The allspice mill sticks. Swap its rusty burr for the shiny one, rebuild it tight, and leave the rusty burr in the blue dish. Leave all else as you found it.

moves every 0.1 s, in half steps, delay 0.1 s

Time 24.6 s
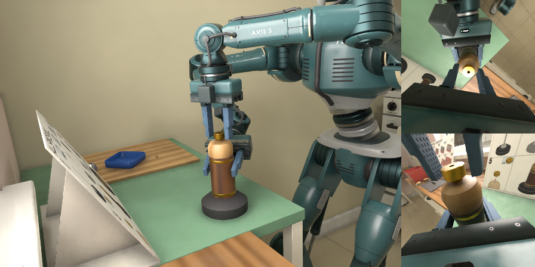C515 R503571432468526409406500534056e501521545 L506553439500600500554500416042e578496417

L500500500500620500500
L500500500500620500500e499508498
L500500500500618500500
L500500500500618500500
L499500498500620500500e499510498
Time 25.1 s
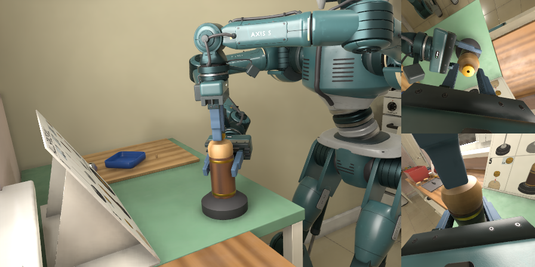C515 R503571432468526409406500534056e501521545 L506553439501600500458500409042e578499417

L499500498500622500500
L500500500500620500500e499506498
L500500500500620500500
L500500500500618500500
L501500502500620500500e501506497
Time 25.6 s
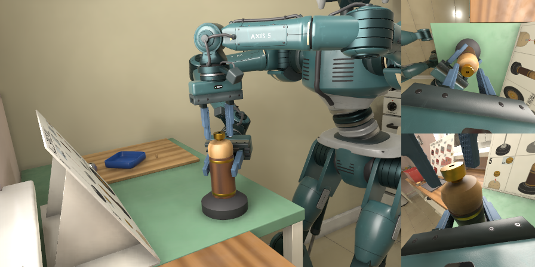C515 R503571432468526409406500534056e501521545 L506553439500600499400500499042e578502416

L500500500501620502500
L500500500501610502470e501500497
L500500500500570500500
L500500500500524500500
L498500501500504500500
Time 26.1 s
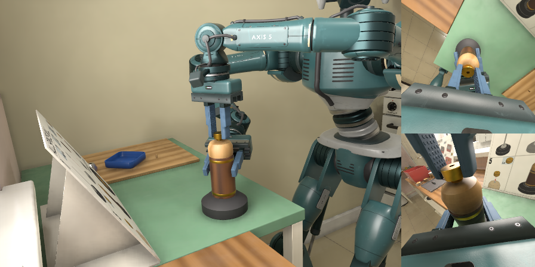C515 R503571432468526409406500534056e501521545 L506553439500600499427500568027e578502416

L498500501500492500500
L498498501500450500500
L500496500500406500500
L498496501500384500500e500488504
L498494501500380500500
